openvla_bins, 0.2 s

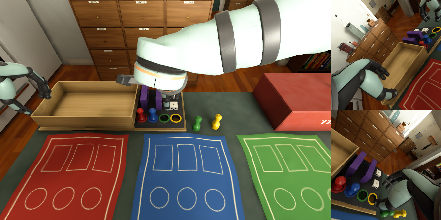R 15 -24 418, -1 66 75, 35 -70 63, 37, tips 12 15 104, 18 64 105, 3 64 105. L -276 -17 323, 0 66 75, -18 74 -65, 35, tips 12 -15 104, 18 -63 106, 3 -63 105. Base. Head 0 28. Camera 401, 0 -66 -75

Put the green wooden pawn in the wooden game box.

146 133 128 128 128 127 117 128 128 128 128 128 128 128 128 128 128 128 128 128 128 128 111 128 128 128 128 128 128 128 128 128 128 128 128 128 128
